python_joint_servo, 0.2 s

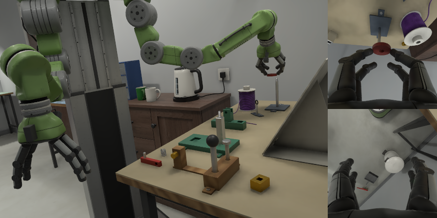R joints 17 -20 71 58 125 141 53, 461 -315 80, 0 0 -100, 57 82 0, 126, tips 18 -74 147, 18 74 147, -18 74 147, -18 -74 147. L joints 42 11 53 53 12 -129 16, 388 654 192, -24 52 -82, -92 -40 1, 37, tips 18 24 147, 18 -29 146, -18 -20 145, -18 20 145. Torso joints 712. Base. Camera 1053 -365 322, -82 52 -22, 55 82 -12
right.servo_j([0.303, -0.349, 1.246, 1.017, 2.190, 2.462, 0.917])
right.gripper.move(0.126)
right.move_thumb(0.018, -0.074, 0.147)
right.move_index(0.018, 0.074, 0.147)
right.move_middle(-0.018, 0.074, 0.147)
right.move_ring(-0.018, -0.074, 0.147)
left.servo_j([0.726, 0.200, 0.919, 0.927, 0.213, -2.250, 0.277])
left.gripper.move(0.037)
left.move_thumb(0.018, 0.024, 0.147)
left.move_index(0.018, -0.029, 0.146)
left.move_middle(-0.018, -0.020, 0.145)
left.move_ring(-0.018, 0.020, 0.145)
torso.move(0.712)
base.move(0.000, 0.000, 0.000)

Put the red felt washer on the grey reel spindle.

right.servo_j([0.303, -0.349, 1.246, 1.016, 2.189, 2.462, 0.917])
left.servo_j([0.794, 0.331, 0.814, 0.836, 0.142, -2.127, 0.227])
left.gripper.move(0.022)
left.move_thumb(0.018, 0.020, 0.146)
left.move_index(0.018, -0.023, 0.146)
